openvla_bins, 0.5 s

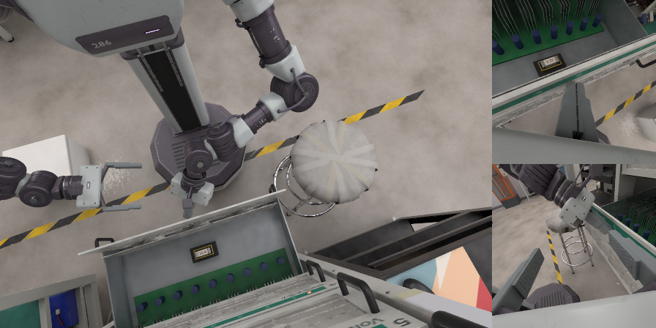R -304 61 746, 96 -1 29, 9 96 -27, 104. L -176 162 807, -23 82 52, -94 -33 9, 0. Camera 1649, 0 -26 -97

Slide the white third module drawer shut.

128 128 128 128 128 128 255 151 206 108 108 114 95 0
